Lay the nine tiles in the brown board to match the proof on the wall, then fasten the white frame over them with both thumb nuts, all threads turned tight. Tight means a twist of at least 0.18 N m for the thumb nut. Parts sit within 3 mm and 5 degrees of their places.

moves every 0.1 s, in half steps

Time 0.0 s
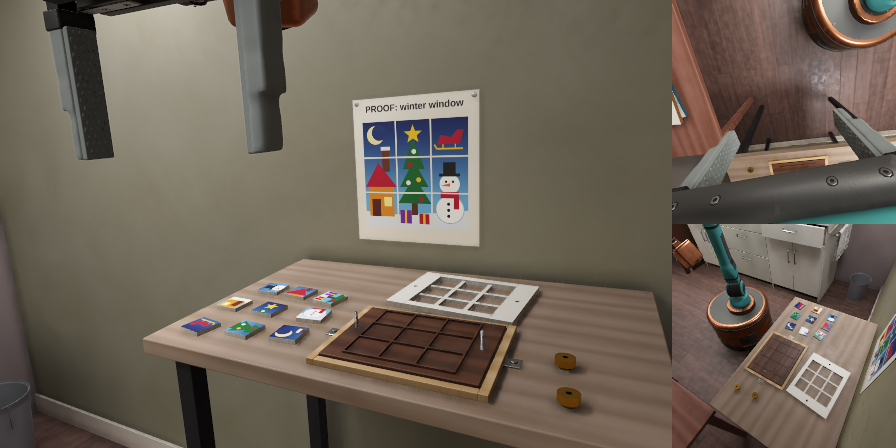C511 R477502316500600500408500539110

R497498499500500500460
R494500511504500498460
R492502532507502497460
R488508564515504494474
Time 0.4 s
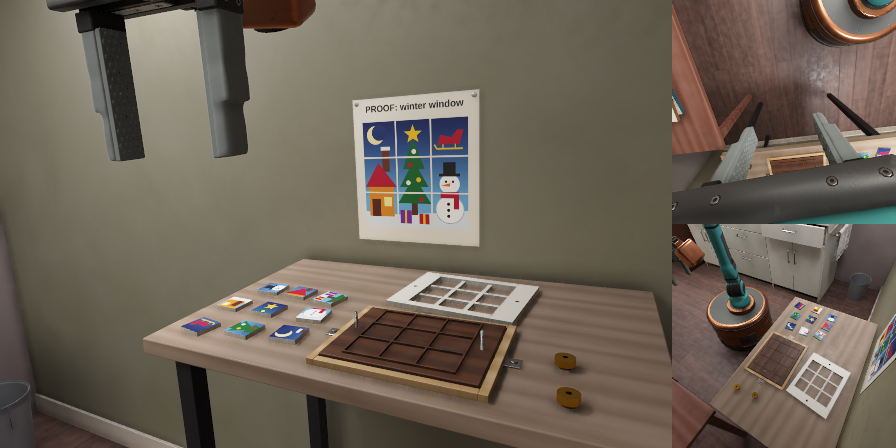C511 R476503319501600503408500540058

R485514596519506489500
R481518617525508487500
R481518624527508486500
R480518625529508487500
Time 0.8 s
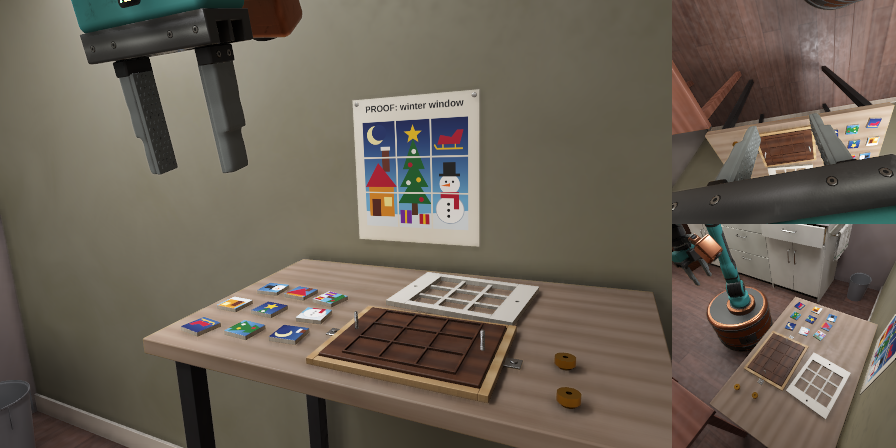C511 R473507341509598518411501545058

R481518626529508486500
R481518624527508487500
R480518623526508485500
R481518623528508484500
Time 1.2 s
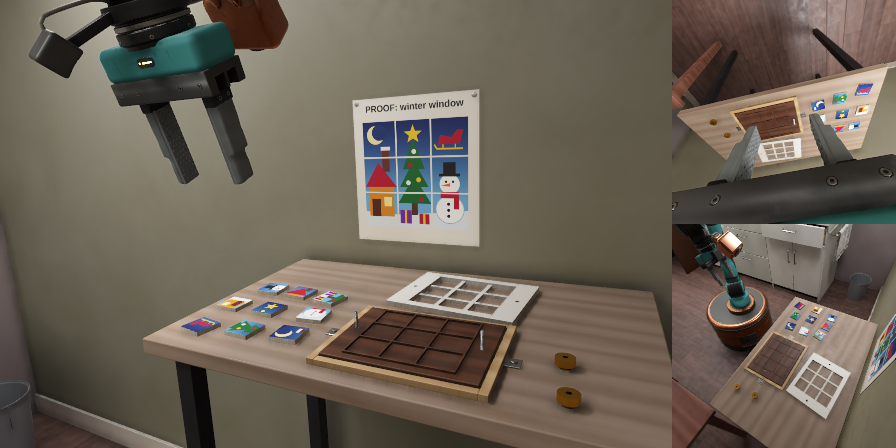C511 R470511365519592533413500549058

R480518624528508484500
R480518623528508484500
R481520623527508483500
R480518622527508483500
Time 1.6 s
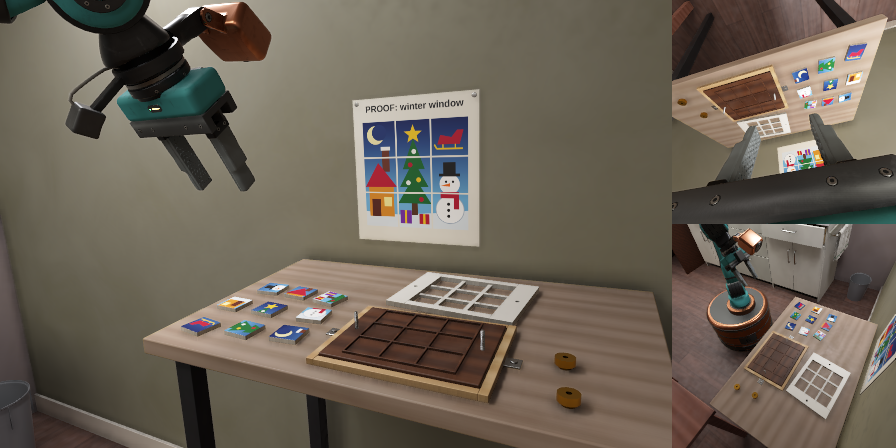C511 R467515389530583547416500554058

R478518622527508483500
R480518615525508484500
R481516603522506485500
R485512585518504487500
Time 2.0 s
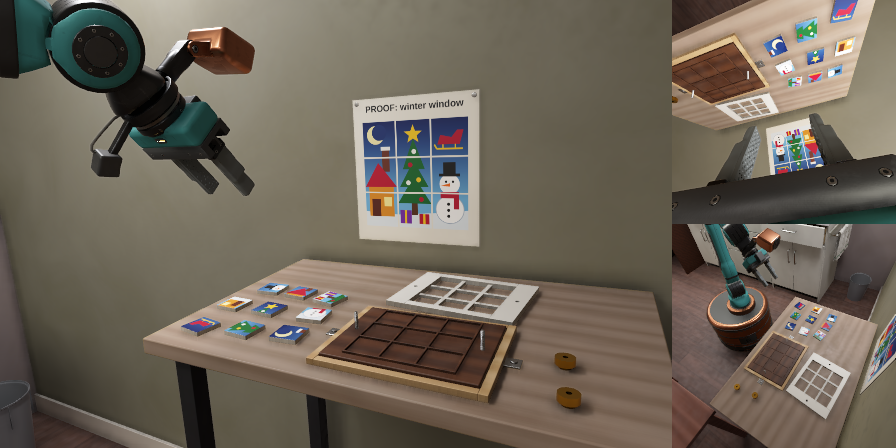C511 R464519410540572556419500558058

R487510568514504489500
R490506548511504491500
R491504531509502495500
R494500518505500497500
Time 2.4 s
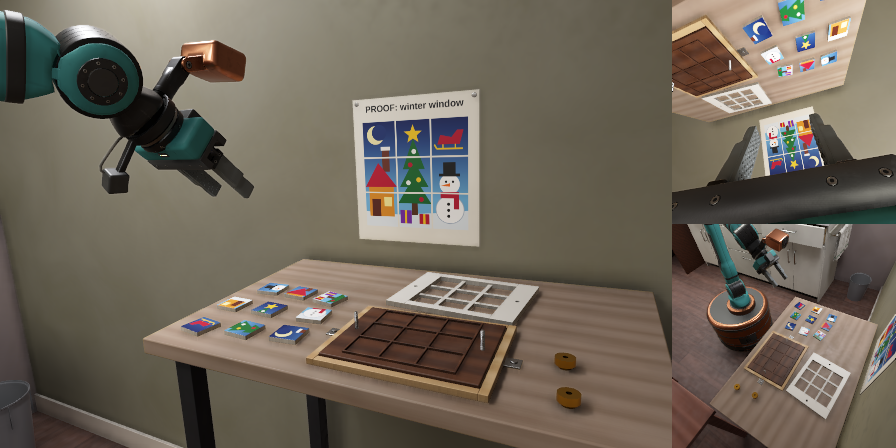C511 R462520419545566560420500560058

hold
hold
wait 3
R496496498
R496494498
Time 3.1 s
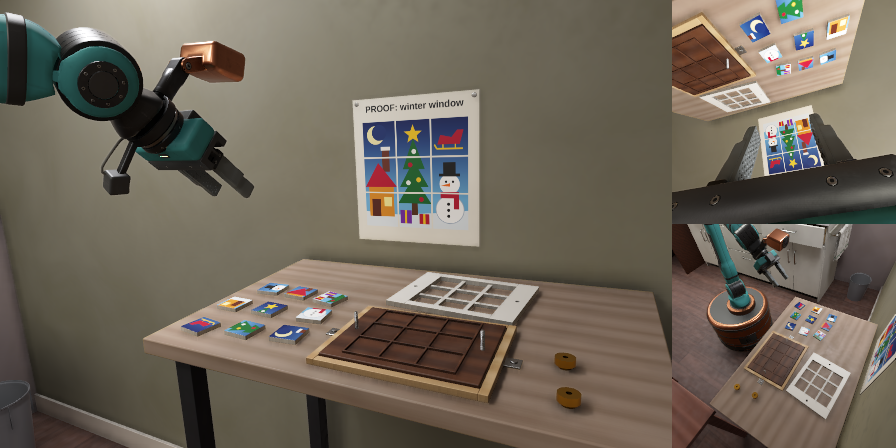C511 R462520419545566560420500560058

hold
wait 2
E500503
E498519
E494547
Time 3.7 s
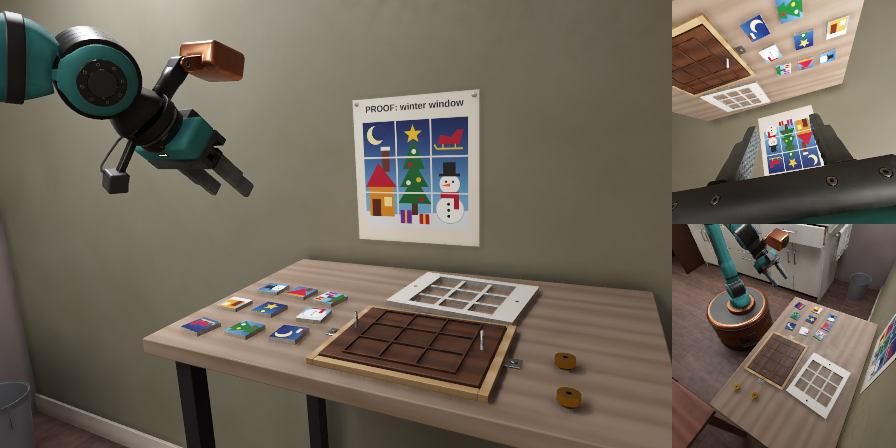C511 R462520419545566560420500560058

E490582
E487612
E485633
E484639
